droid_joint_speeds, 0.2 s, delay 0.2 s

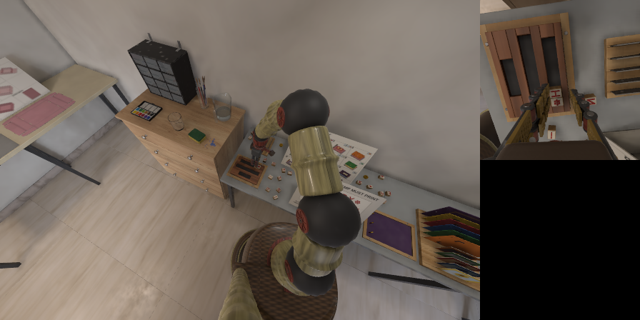R joints -16 26 33 92 -1 28 -49, 561 154 70, 0 -1 -100, 91 -41 1, 38. Torso joints 282. Base. Camera 44 201 957, 50 6 -86, 12 -99 0

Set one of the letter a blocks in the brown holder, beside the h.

[0.05, 0.37, -0.22, -0.51, 0.02, 0.38, 1.31, 0.71, 0.000, 0.000, 0.000, 0.00]
